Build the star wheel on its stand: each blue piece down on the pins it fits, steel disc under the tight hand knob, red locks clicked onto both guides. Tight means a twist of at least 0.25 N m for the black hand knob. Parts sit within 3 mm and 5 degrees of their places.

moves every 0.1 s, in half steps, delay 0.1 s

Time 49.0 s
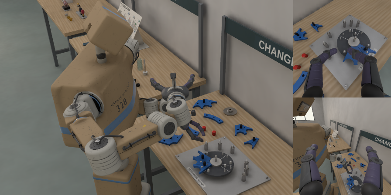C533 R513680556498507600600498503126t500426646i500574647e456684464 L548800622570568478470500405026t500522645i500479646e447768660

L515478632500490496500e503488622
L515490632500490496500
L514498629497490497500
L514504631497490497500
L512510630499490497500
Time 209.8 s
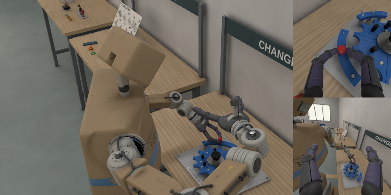C533 R546680511472507596596498529126t500426646i500574647e516684406 L572820635570564468458500409018t500517646i500482646e472759642

L498494499t500485492i500524488
L498492499t500484493i500524488
Lt500483493i500525488
L496490498i500524489
hold
hold
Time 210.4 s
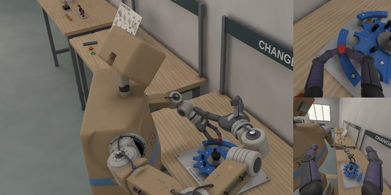C533 R546680511472507596596498529126t500426646i500574647e516684406 L572821635569565468458500409014t500515645i500485645e472759642

hold
L498492499t500492497i500513495
L498494499t500499500i500501500
Lt500502500i500498500
L498492499t500504500i500496500
L498490499t500506500i500494500
L496488498500500500500t500506500i500494500
L496474500
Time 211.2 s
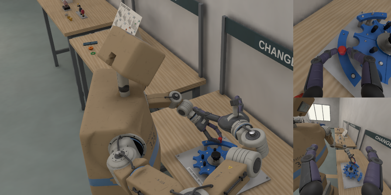C533 R546680511472507596596498529126t500426646i500574647e516684406 L572819635570564468458500409023t500520646i500480646e472759642

L493456506
L489438519500496500500
L483426538500490500500
L475442561500486500500i500500501
L469470580500482500500
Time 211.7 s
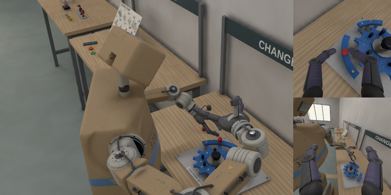C533 R546680511472507596596498529126t500426646i500574647e516684406 L570807639571564471462500408032t500525646i500476646e468756645

L466500586498480499500
L467520588498478499500
L469536585500480500500
L469546578502480501500
L472556573503482499500
